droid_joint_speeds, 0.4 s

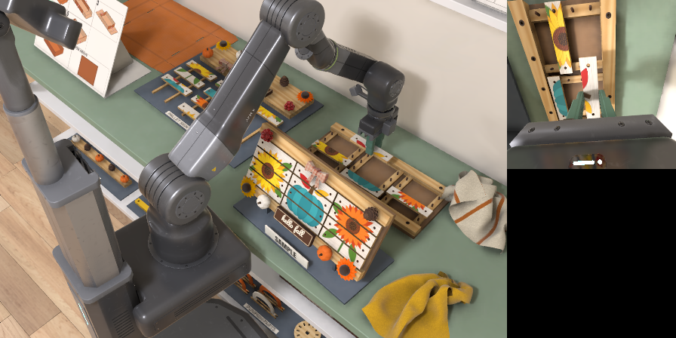R joints -1 55 73 0 53 84, 642 -53 81, 0 -1 -100, 99 14 0, 27. Torso joints 494. Base. Camera -300 -776 1229, 40 55 -73, 79 -61 -2

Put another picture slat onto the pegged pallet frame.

[0.13, 0.14, -0.15, 0.00, 0.01, -0.13, 1.00, 0.000, 0.000, 0.000, 0.000]
